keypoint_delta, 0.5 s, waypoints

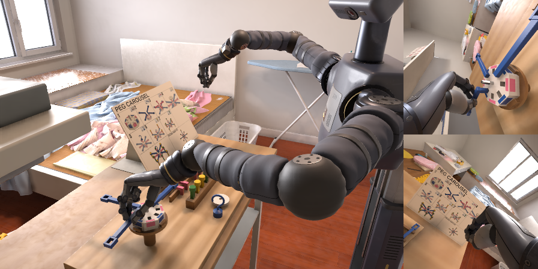R 15 339 1240, -13 99 4, -93 -14 35, 0, tips 14 39 123, 21 48 125, 4 50 125, -12 51 122, -28 53 109. L -170 490 605, -37 82 -44, 88 16 -45, 6, tips 15 -37 125, 24 -59 125, 7 -56 125, -10 -43 56, -22 -42 51. Base. Camera 1486, 0 41 91, 100 0 0

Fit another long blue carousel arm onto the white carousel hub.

R500500500t500503499i501502500m500500500r500501500l500500500 L506504504487493496497493491t502488496i499507498m500506497r500500500l500500500 B500500500
